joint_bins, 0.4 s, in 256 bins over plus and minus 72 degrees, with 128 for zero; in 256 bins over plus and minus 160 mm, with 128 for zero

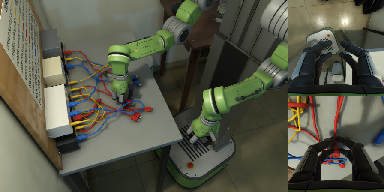R joints -8 -32 68 66 134 128 -66, 422 -147 35, 0 0 -100, -88 -48 0, 0, tips 19 -7 146, 18 9 147, -18 15 146, -18 -13 146. L joints 0 -56 55 107 130 134 -71, 278 198 51, 0 0 -100, 94 -35 0, 20, tips 18 18 147, 18 -18 147, -18 -18 147, -18 18 147. Torso joints 708. Base. Camera 686 432 841, -34 -53 -78, -84 54 0

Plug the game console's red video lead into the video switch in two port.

128 126 135 128 123 135 123 0 128 128 128 128 128 129 128 128 128 128 128 128 128 128 128 128 128 128 128 40 128 128 128 128 128 128 128 128 128 128 128 128 128 128 128 128
